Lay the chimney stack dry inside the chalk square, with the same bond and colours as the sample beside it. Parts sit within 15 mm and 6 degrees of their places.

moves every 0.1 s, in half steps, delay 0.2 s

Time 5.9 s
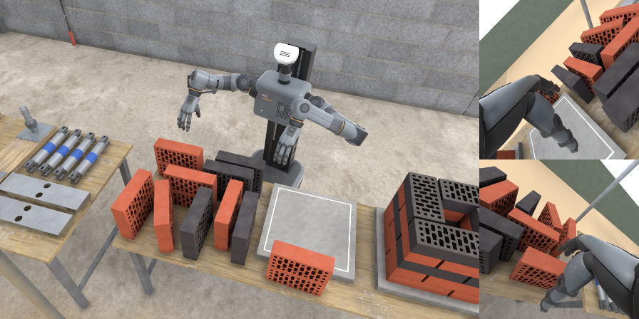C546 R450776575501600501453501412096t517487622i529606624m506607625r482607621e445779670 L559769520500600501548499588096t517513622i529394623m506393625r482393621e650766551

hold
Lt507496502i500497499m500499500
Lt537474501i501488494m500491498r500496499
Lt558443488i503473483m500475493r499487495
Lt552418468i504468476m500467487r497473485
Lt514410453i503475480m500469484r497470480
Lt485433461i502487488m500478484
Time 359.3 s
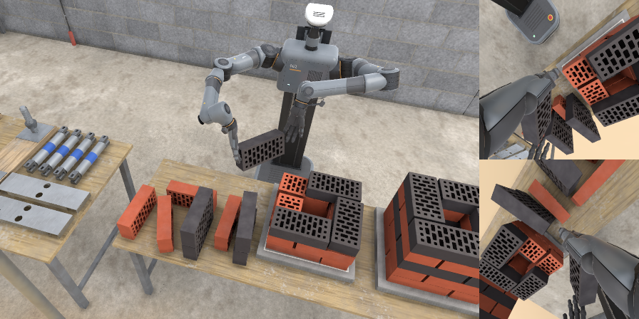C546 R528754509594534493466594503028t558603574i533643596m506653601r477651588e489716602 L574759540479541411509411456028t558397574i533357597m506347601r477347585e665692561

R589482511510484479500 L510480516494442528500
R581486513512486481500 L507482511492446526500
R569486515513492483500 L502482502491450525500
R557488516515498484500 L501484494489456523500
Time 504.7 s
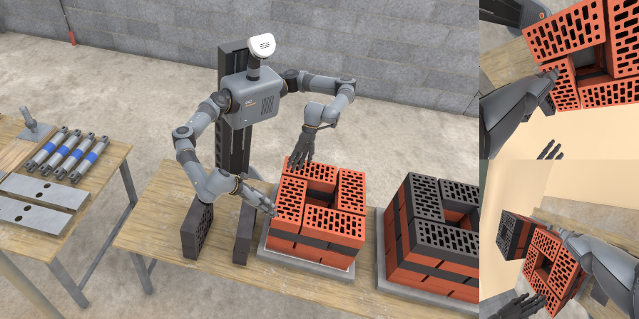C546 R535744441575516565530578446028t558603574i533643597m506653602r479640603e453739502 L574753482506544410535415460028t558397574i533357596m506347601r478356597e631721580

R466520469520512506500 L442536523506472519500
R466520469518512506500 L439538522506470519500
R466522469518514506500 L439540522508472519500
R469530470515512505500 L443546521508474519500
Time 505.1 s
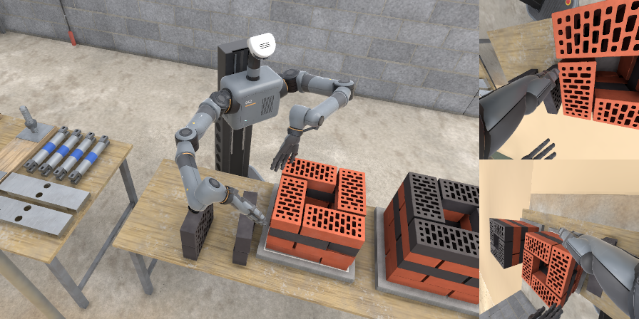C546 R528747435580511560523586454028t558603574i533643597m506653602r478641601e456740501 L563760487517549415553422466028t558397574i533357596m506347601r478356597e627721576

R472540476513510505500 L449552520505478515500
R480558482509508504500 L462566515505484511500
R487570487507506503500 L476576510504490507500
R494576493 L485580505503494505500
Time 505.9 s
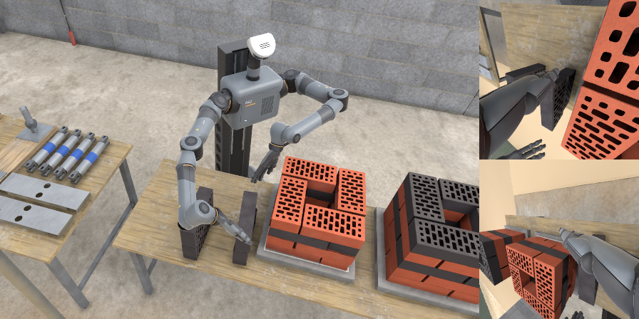C546 R521774428584507553515592463028t558603574i533643597m506653602r478641601e460750500 L550790492527557422569432474028t558397574i533357596m506347601r478356597e623731569

Rr500503496
L500500502
hold
R500500500
R496506499500502502500 L496506501
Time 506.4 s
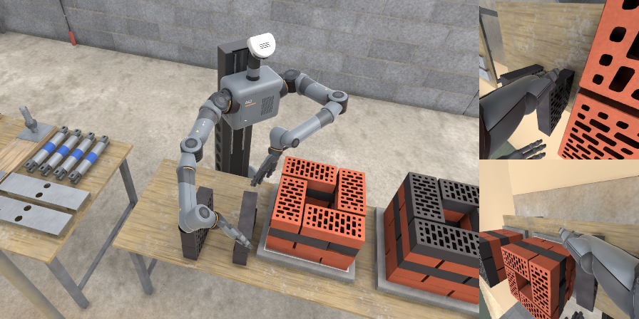C546 R521776428584507553515592463028t558603574i533643597m506653602r479641601e459751500 L550792492526557422569432474028t558397574i533357596m506347601r478356597e623732568

R494516499 L491514504
R492528500 L489526507
R490540500 L491538504
R494544501 L494544501
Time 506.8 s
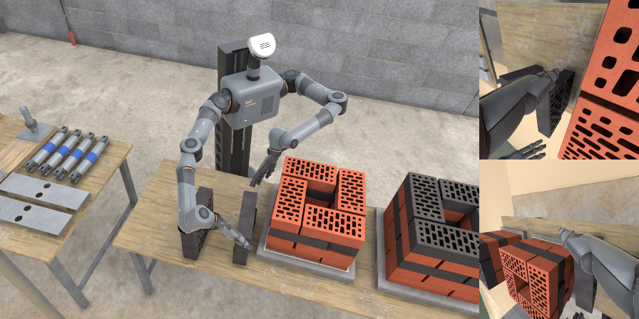C546 R520780428585508552514592463028t558603574i533643597m506653602r478641601e459752500 L548796493526557422569432474028t558397574i533357596m506347601r478356597e622734568

R498544502502500500500 L498544498e497512497
R503534505506498499500 L502534491498498500500
R507520513510496500500 L506520482496494501500
R511506520518492500500 L510510471496492501500
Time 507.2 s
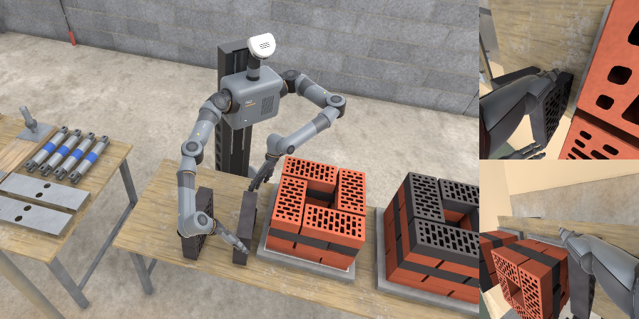C546 R520789429584506553515593466028t558603574i533643597m506653602r478641601e461757500 L548804491527556422569432475028t558397574i533357596m506347601r478356597e620737566

R514496526524490499500r500499500 L512500462494490501500
R517494529524490499500r500501498 L512496462495488503500
R518498533526490498500r500499501 L512494460493486504500r500503504
R513496532526494498500r500497504 L504488464r501508512
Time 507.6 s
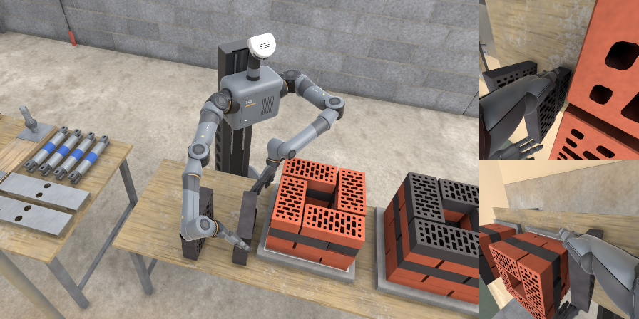C546 R522787431581501558517595475028t558603574i533643597m506653602r478649591e468757499 L551806487529556422570432478028t558397574i533357596m506347601r477347585e619739565

R512494528r501494508 L503482467491482504500r501511518
R512488524524502499500r501492511 L504474470491478506500r502517524
R513482522524504499500r501490514 L506464474492478510500r502519527
R515478519r501488517 L508462474490476512500m500502503r503521528
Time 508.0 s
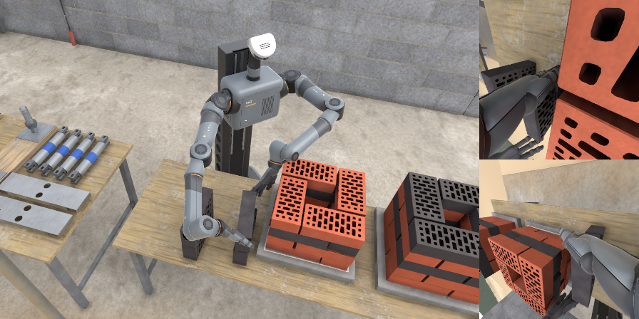C546 R523785433579499561519595477028t558603574i533643597m506653602r477655581e468756499 L551805485527556421568431475029t558397574i533357596m506345599r477344578e619739565

R517476521m500500499r502486520 L511464475r502520524
R519480522r502484523 L509470475r502519522
Rm500498502r502483524 Lr502520522
Rr502481525 Lr502521521
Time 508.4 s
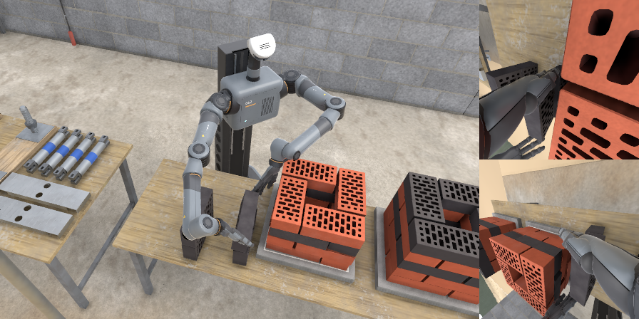C546 R523783433579500561518596476029t558603574i533643597m506654599r477656578e467755499 L552802484525556421568432473028t558397574i533357596m506347602r477349588e620738566

Rr502480526 Lr502522521
L505478474m500500499
Rm500497504r503475532 Lr503523523
Rr503474534 Lr503524524
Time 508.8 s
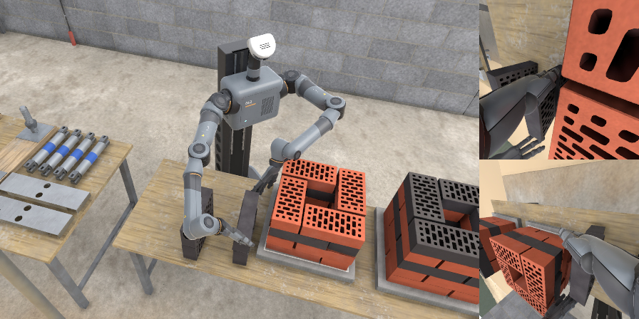C546 R523783433579500561518596477030t558603574i533643597m506656597r476658574e467755499 L552802484526556421569432474028t558397574i533357596m506348602r477349588e620738566

R513484524m500496505r503472535 L505476478r503525525
R513468524m500495506r504470537 L506462480r503527525
R515448523526504496500m500494507r504467538 L506444482r503528526
R518426527r504465539 L509422486r503529527
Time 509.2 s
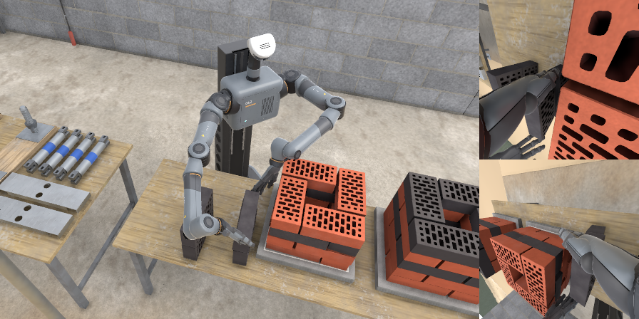C546 R523782432579500561518596477030t558603574i533643597m506656597r476657575e466755499 L552800484526556421569432474028t558397574i533357596m506347601r477350588e621737566

R522410532m500494507r504464539 L514404489r503529526
R522394536526506498500m500495507r504464538e466466505 L516390490r503530527
R525388537m500495506e472462504 L517384492r503530526
R523384538 L515382493r503531527
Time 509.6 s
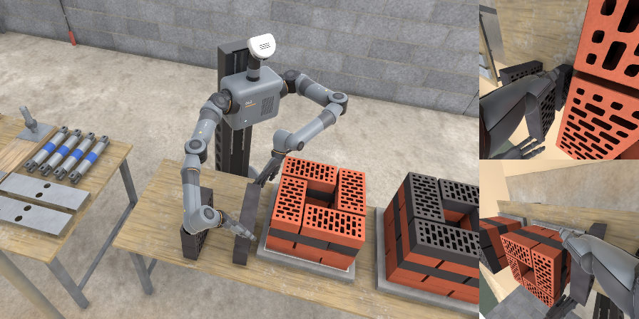C546 R525767433580500560517596477028t558603574i533643597m506653602r477655580e462748499 L553785486525556421569432473028t558397574i533357596m506347601r478351590e623731569

R525386539528506496500 L517384494490472510500
R530388542 L521388495r504532527
R533398548528506498500 L525398503490472510500r503529525
R542414558530508497500m500498502 L536416514490474510500r503530525
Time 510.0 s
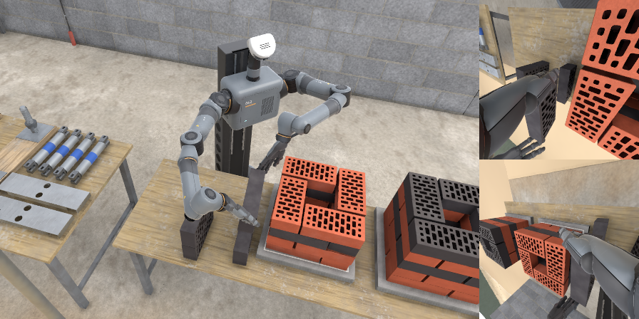C546 R527745436581500558517596477028t558603574i533643597m506651603r477655581e460739499 L556764489524557422569433472028t558397574i533357596m506347601r478353593e625723573

R551432571532512497500 L547436526490474510500r503531524e528470545
R563454582534514496500 L558456540490476510500
R570470593534514496500m500499501 L565470551492478510500
R573478598536516496500 L570480556492478508500
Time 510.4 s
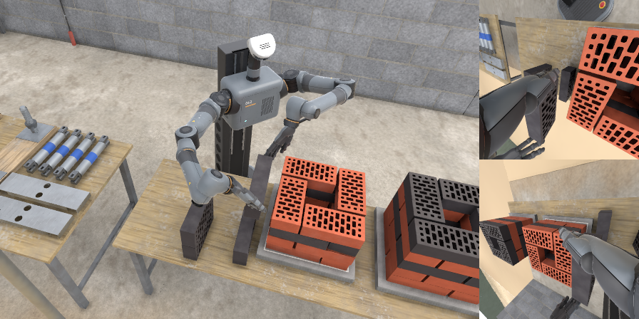C546 R535734444585499553514597479027t558603574i533643597m506651604r477655581e453735502 L564753499522558422568433470028t558397574i533357596m506347601r478355596e632719583

R575482598536518496500m500500499e456494524 L570484558492478508500r503529522
R574484600536518498500m500502498 L570486558492478510500
R570486601536518498500m500503497 L568486558494478510500r503528521
R567486596534516496500r504466534 L563486553494478508500
